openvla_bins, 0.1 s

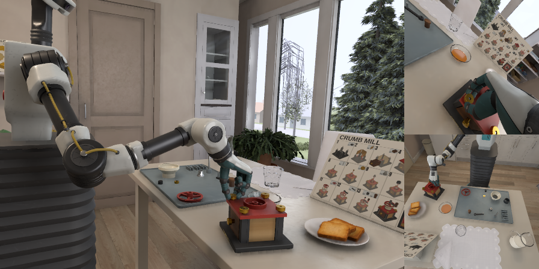R 93 181 848, -3 99 13, 85 -4 52, 15, tips 15 30 123, 25 61 125, 7 60 125, -10 40 63, -21 39 57. Base. Camera 1143, 3 -99 -12

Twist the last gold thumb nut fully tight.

128 128 128 126 155 132 1 128 128 128 128 127 128 128 128 128 128 128 128 128 128 128 128 128 128
